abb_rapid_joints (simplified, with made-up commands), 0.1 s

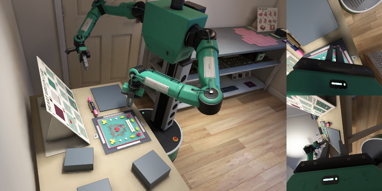R joints 35 79 -63 112 -35 34 1, 487 -282 944, 29 85 -44, -15 -41 -90, 31. L joints 72 41 -92 121 64 -82 -65, 472 125 909, 12 -5 -99, -54 83 -10, 10. Torso joints 692. Base. Camera 1092 727 1666, -61 -50 -62, -71 69 14
T_ROB_R: MoveAbsJ [34.6,78.6,-62.7,112.2,-35.5,33.6,0.5], v10, fine, tool0;
T_ROB_R: g_MoveTo 31.2;
T_ROB_L: MoveAbsJ [71.8,41.0,-91.9,121.2,64.5,-81.6,-64.9], v10, fine, tool0;
T_ROB_L: g_MoveTo 10.2;
Set_torso [692.1];
Set_base [0.0,0.0,0.0];

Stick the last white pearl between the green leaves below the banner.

T_ROB_R: MoveAbsJ [34.5,78.6,-62.7,112.1,-35.5,33.6,0.5], v10, fine, tool0;
T_ROB_L: MoveAbsJ [70.0,48.6,-89.1,120.7,63.7,-79.1,-53.2], v400, fine, tool0;
T_ROB_L: g_MoveTo 7.6;
Set_base [0.0,-0.1,0.0];
